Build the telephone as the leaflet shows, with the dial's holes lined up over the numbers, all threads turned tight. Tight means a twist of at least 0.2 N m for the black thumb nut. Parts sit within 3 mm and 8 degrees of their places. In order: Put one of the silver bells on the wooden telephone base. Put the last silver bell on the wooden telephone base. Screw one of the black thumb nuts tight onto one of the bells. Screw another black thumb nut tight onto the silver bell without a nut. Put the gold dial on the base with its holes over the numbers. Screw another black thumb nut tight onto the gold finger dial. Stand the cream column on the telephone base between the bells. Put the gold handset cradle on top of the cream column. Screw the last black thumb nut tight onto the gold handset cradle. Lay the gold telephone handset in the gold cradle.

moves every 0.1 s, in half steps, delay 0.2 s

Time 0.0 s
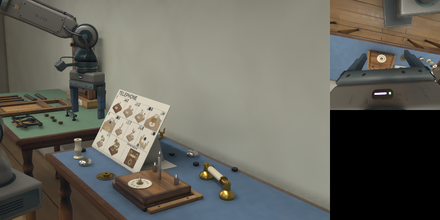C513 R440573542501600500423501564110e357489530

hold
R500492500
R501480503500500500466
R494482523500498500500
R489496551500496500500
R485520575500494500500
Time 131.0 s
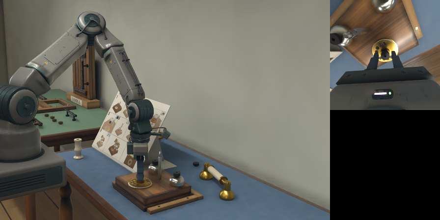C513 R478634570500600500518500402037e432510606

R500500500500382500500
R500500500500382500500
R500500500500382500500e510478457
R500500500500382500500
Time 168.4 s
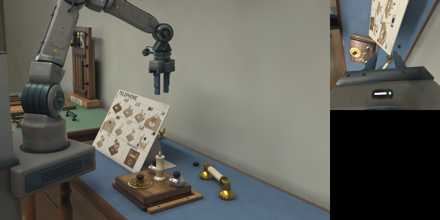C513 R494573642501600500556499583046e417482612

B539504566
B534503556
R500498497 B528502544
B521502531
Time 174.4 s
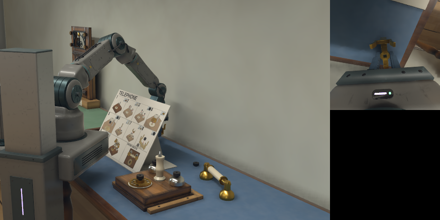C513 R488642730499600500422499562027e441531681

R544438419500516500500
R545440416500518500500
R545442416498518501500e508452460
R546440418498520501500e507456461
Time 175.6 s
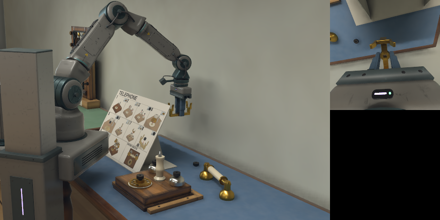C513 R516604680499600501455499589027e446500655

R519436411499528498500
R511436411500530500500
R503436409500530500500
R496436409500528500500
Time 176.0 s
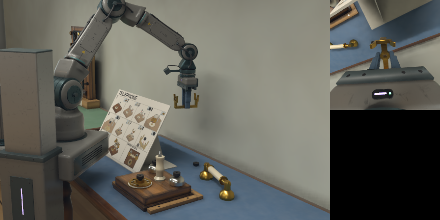C513 R521590661500600501474499596027e445493645

R487436410500528500500
R483438410498530501500
R474440411498530501500
R468440412500528500500
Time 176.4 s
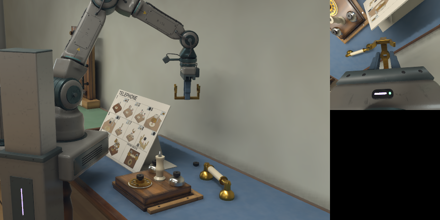C513 R520577642500600501495499600027e440485635

R463440412500528500500
R461440413498528501500
R462442415498528501500
R461442413500528500500
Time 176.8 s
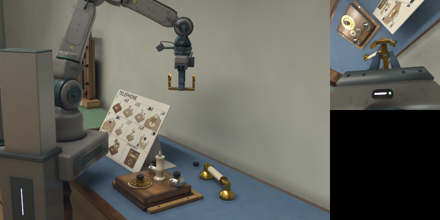C513 R513565623500600501516499599027e432478622

R460446412500528500500
R458454408498530501500
R457472407499536503500
R457494407500542500500
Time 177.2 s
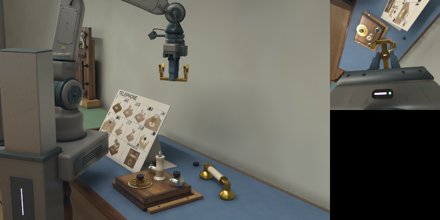C513 R505554604500600501536499593027e421473606

R463534417500542500500
R470568436500540500500
R483592461498534501500
R492602479498528501500
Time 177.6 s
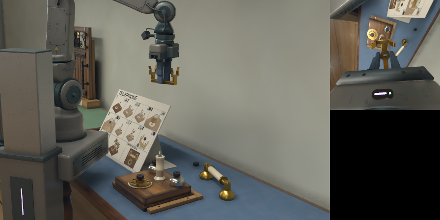C513 R497556586500600501562499579027e413472593

R497606490499522498500
R499608498499518498500e581520584
R500608500500516500500
R502608499500514500500
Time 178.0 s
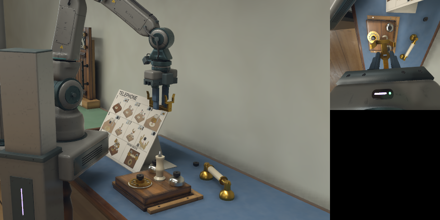C513 R495578582500600501576499565027e422473604

R501600497499512498500
R499588498499510498500
R498562501500506500500
R500538500
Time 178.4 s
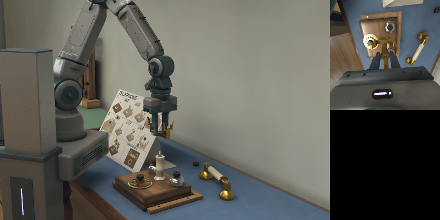C513 R495601581500600500582500557027e442480617

R500516500
hold
hold
hold
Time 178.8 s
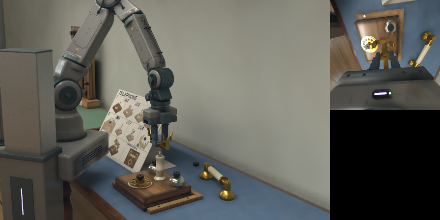C513 R495609581500600500583500555027e450484618

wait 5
R502510499
R503522498
R503528498
R502526499
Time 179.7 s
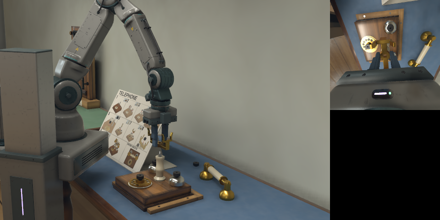C513 R495609581500600501583500556027e451484618

R500522500499500498500
R500520500
R500518500
R500516500
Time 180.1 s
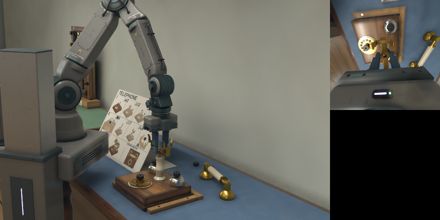C513 R495615581500600500583500556027e456487617

R500510500
hold
hold
R500504500500500500515
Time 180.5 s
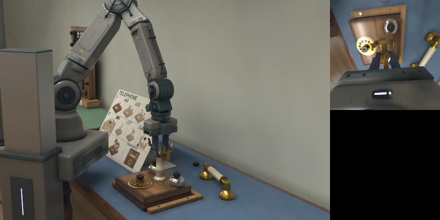C513 R496618581501600500583499556027e458488617

hold
hold
hold
hold
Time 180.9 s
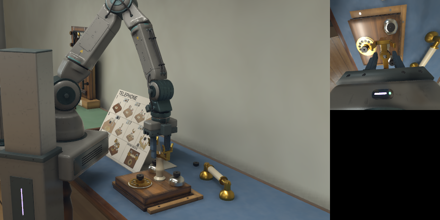C513 R496619581501600500583499556042e458489617

hold
R500486500
R500470500
R498446501
R502426503500496500504
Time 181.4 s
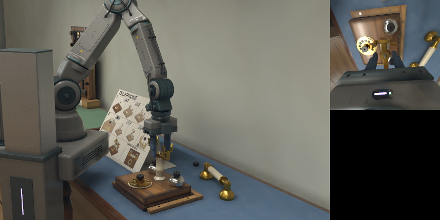C513 R496617581501600500583499556042e458488617

R517420513500476500500
R535434523501454502500
R558478537501438502500
R577520549500430500500
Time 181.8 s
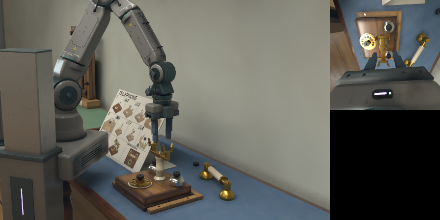C513 R498602583501600500576499565046e446482617

R584544557500424500500
R580546559500418500500
R571544560500414500500
R565544564500412500500
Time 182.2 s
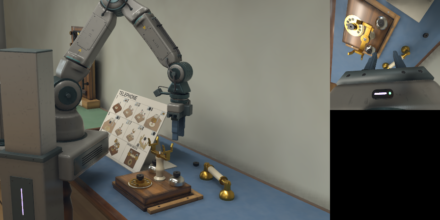C513 R513606593500600501533500594046e453486619

R553544568502412499500
R545542573502412499500e537534515
R536542579502412499500
R529544586500412500500
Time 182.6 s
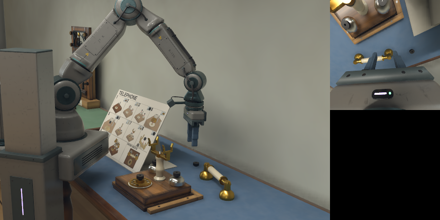C513 R526615607499600501470499595046e464494621

R520544591500414500500
R513544595500418500500
R510546597502424499500
R511548594502430499500
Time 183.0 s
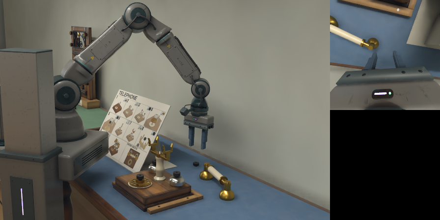C513 R531624626499600500419499558046e471501625

R507558573500440500500
R504568549500452500500
R502558522502472499500
R500538504502488499500
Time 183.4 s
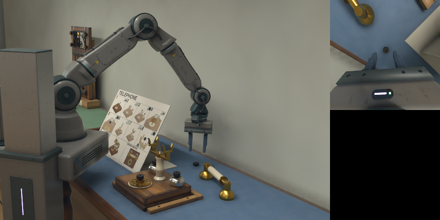C513 R533636644499600499401499513046e476510631

R500516500
hold
hold
hold
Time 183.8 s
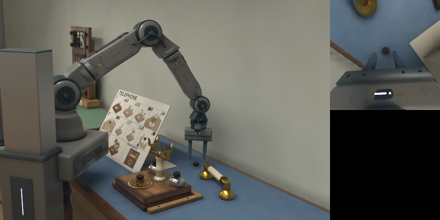C513 R533643645499600500400499504046e480515632

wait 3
R500506500
R497514499
R496526500
R496532500
R498528501
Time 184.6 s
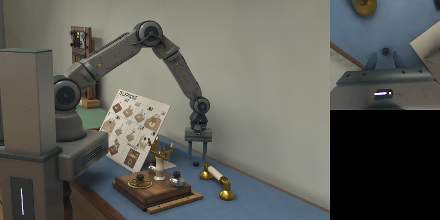C513 R533644645500600500400500505046e481516632

R500518500
R500508500
hold
hold
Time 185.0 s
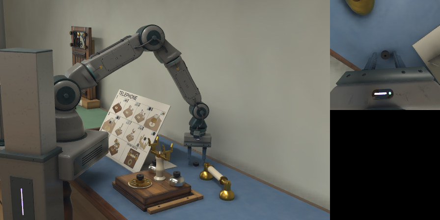C513 R533649645500600500400500505046e483520633

R500500500500500500460
R500500500500500500460
R500500500500500500471
hold
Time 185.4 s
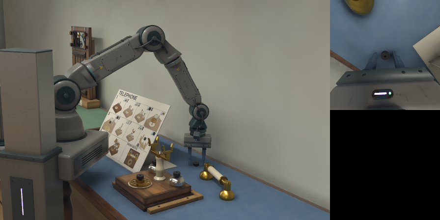C513 R533650645500600500400500505029e483520633

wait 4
R500488500
R499472498
R497446488500492500500
R497430472500484500500
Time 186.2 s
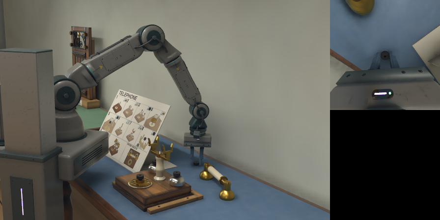C513 R533648645500600500400500505024e483520633

R495430442500476500500
R493438420501470502500
R491444407501466502500e479452435
R488446404500462500500e475454436
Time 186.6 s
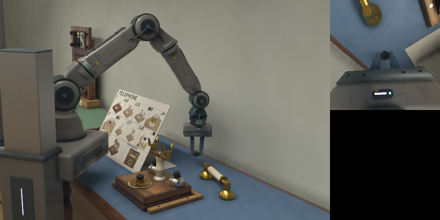C513 R532635637500600500400500491024e478510626

R482446405498460501500
R476444407498458501500
R468444412500456500500
R457444418501454502500
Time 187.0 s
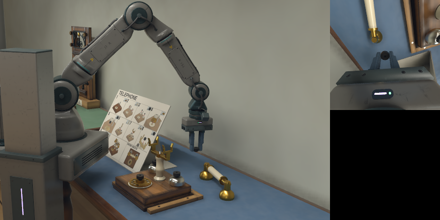C513 R529623617500600500407500464024e473499612

R446444423501454502500
R439444430500456500500
R429446438500458500500
R424446444501460502500
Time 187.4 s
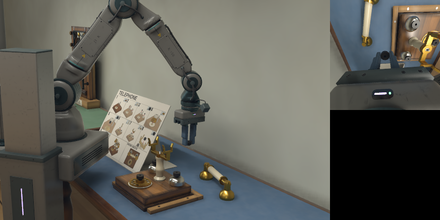C513 R520611599500600500424500435024e462489599

R420448446501464502500
R422454449500466500500
R435488458500468500500
R452524468501474502500
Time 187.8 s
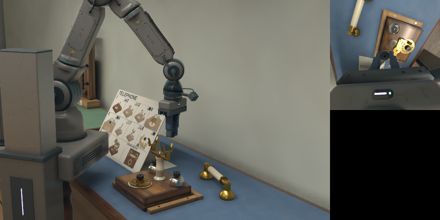C513 R503600587500600500445500417024e445480592

R477538481499484503500
R494532494
R500518500
hold
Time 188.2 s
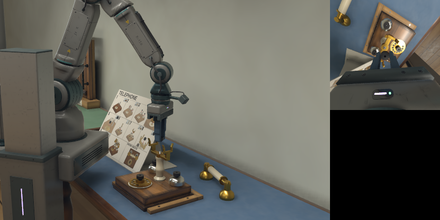C513 R495604581500600499459499409024e439478590

R500500500
hold
hold
hold
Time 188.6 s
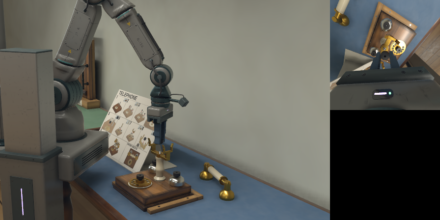C513 R495606581500600499459499409024e441478589

hold
R502512499
R503524501501500497500
R503532501
R502532499e525512483
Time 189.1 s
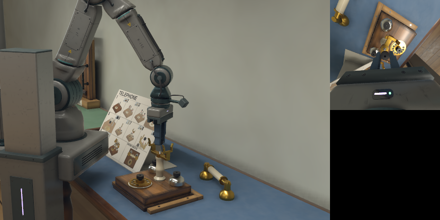C513 R495607581500600499459499409024e442479589

R502526499e521512480
R502520499e514508484
hold
hold
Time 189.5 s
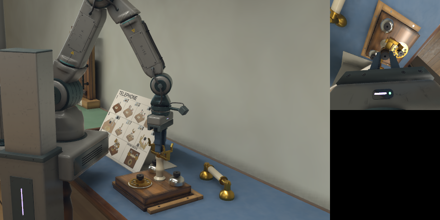C513 R496613581501600500459500409024e447481586

R500504500500528500500
R500504500500560500500
R500504500500588500500
R500504500500606500500
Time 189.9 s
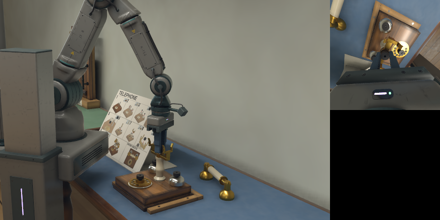C513 R496613581501600499447500415024e447482586

R500504500500616500500
R498504501500616500500
R498504501500616500500
R498504501500616500500
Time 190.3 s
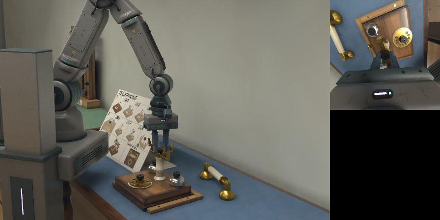C513 R496614581500600500403500475024e448481591

R499504503500618500500
R501504502500618500500
R501502502500616500500
R501502502500616500500
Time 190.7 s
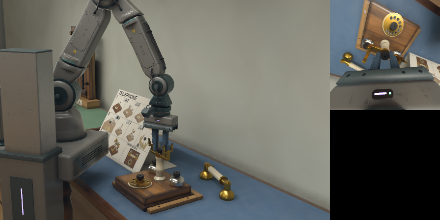C513 R496614581500600500417500555024e450482597

R501502502500616500500
R501502502500616500500
R501502502500616500500
R501502502500618500500
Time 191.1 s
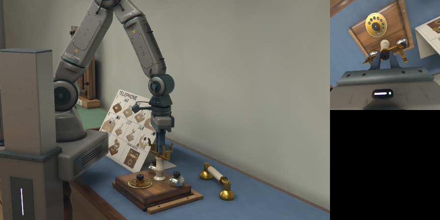C513 R496614581500600500485500599024e451483603

R503502501500618500500
R503502501500616500500
R503502501500616500500
R503502501500616500500
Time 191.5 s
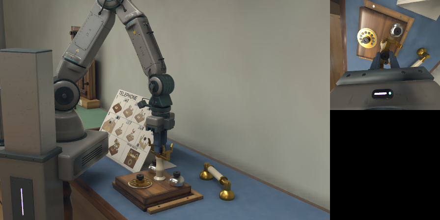C513 R495614581500600501564499577024e453484609

R503502501500618500500
R503502501500618500500
R502502499500616500500
R502502499500616500500
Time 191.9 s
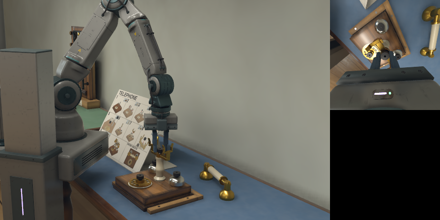C513 R495614581501600501600499504024e455487618

R502500499500616500500e517532560
R502500499500616500500
R502500499498616501500
R502500499498616501500
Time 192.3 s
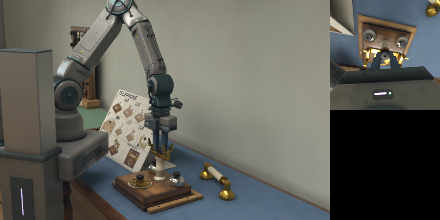C513 R495614581501600500570500428024e458492628

R500500500500616500500
R500500500499616498500
R500500500500616500500
R500500500500610500500
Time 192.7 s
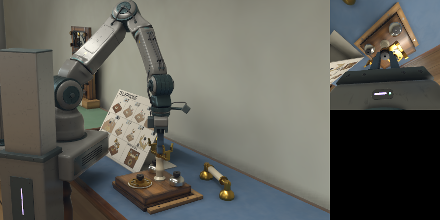C513 R495614581500600500492500400024e461500639

R500500500500588500500
R500500500500560500500
R500500500498532501500
hold
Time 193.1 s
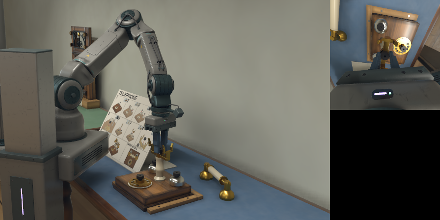C513 R495614581500600500429500430024e464508647

hold
R500500500500500500500
hold
R500500500500500500513
hold
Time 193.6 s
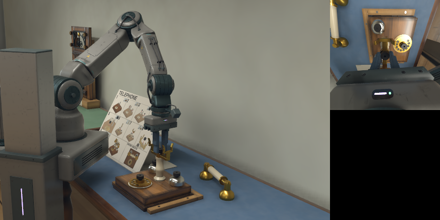C513 R495614581500600500423500436024e465509649

hold
hold
R500500500500496500500
R500500500500472500500
R500500500500442500500
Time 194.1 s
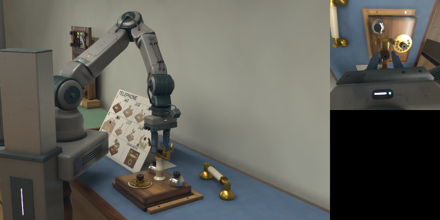C513 R495614581500600500423500436037e465509649

R502498499500410500500
R500498500500390500500
R500500500500382500500
R500500500500380500500e486462457
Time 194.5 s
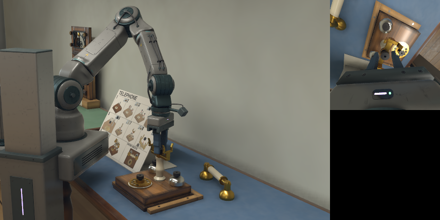C513 R495614581500600500463500407037e463505645

R500500500500380500500
R500500500500380500500
R500500500500380500500
R500498500500380500500
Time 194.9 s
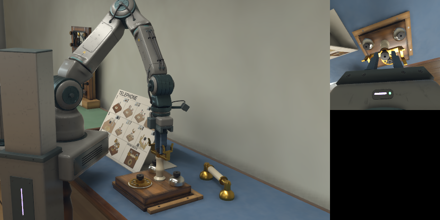C513 R496614581500600500547500412037e460496635

R500500500500380500500
R500500500500380500500
R500500500500382500500
R500498500500382500500
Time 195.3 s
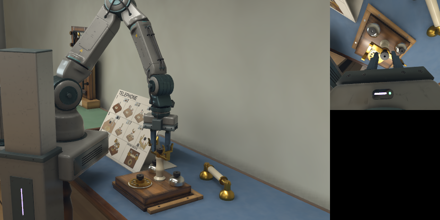C513 R496614581501600500598499480037e457489624

R498500501500380500500
R500500500500380500500
R500500500500380500500
R500500500500380500500
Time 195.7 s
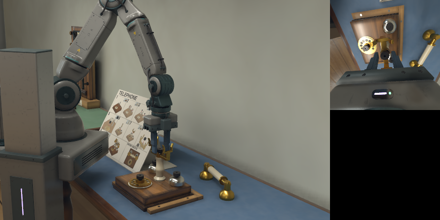C513 R496614581501600500578499562037e454485614

R500500500500380500500
R500500500500380500500
R500498500500382500500
R500498500498382501500
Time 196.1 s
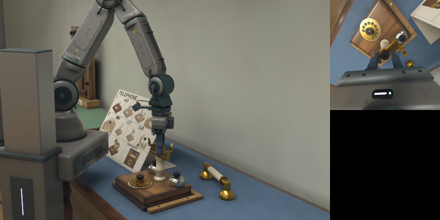C513 R496614581501600501502499600037e452483605

R500500500498380501500
R500500500500380500500
R500500500500380500500
R500500500500380500500
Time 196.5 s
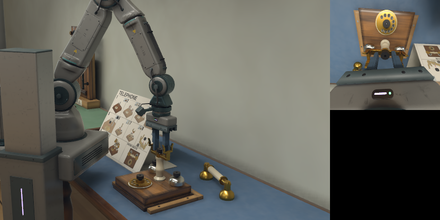C513 R496614581500600500424500565037e450482599

R498500501500380500500
R500500500500382500500
R500500500500382500500
R500500500500380500500
